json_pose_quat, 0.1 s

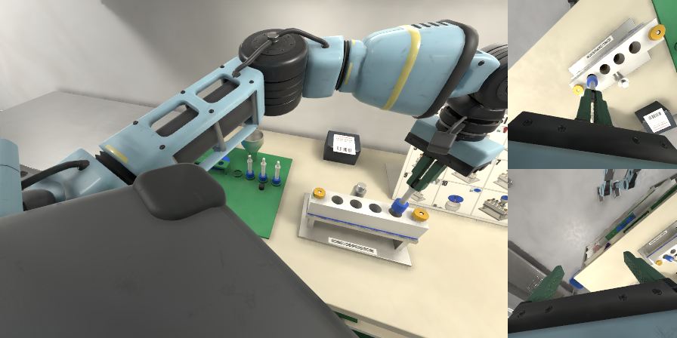R 349 -315 1305, 0 0 -100, 0 100 0, 110. L 558 54 1106, 0 0 -100, 32 95 0, 7. Base. Head 48 43. Camera 116 61 1408, 49 55 -68, 75 -67 0
{"right": {"position": [0.349, -0.315, 1.305], "rotation": [0.000, 0.000, 1.000, 0.002], "gripper": 0.110}, "left": {"position": [0.558, 0.054, 1.106], "rotation": [0.001, -0.165, -0.986, 0.001], "gripper": 0.007}, "base": [0.000, 0.000, 0.000], "head": [0.842, 0.744]}

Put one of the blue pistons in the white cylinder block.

{"right": {"position": [0.349, -0.314, 1.304]}, "left": {"position": [0.558, 0.052, 1.103], "rotation": [-0.002, -0.161, -0.987, 0.002], "gripper": 0.000}, "head": [0.841, 0.745]}
